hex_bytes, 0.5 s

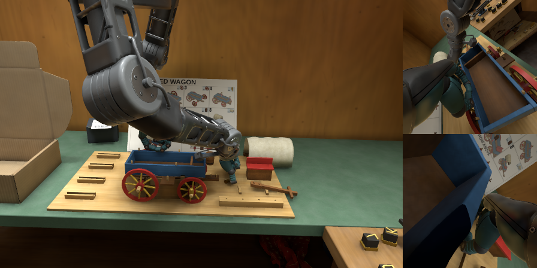R 115 476 816, 34 94 1, -4 1 100, 18, tips 17 24 106, 17 71 108, 7 43 74, -10 40 66. L -124 375 789, 0 100 7, -100 0 2, 0, tips 16 -41 106, 20 -50 107, 6 -45 63, -10 -43 56. Base. Camera 1308, 1 37 93, 100 -3 0

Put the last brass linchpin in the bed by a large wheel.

7D47F37936F97A659CD8680080C8008007D4801800800800800800800800800800800800800FEB7F185C81E7FA7C082B80081283D7FF81081C800800800
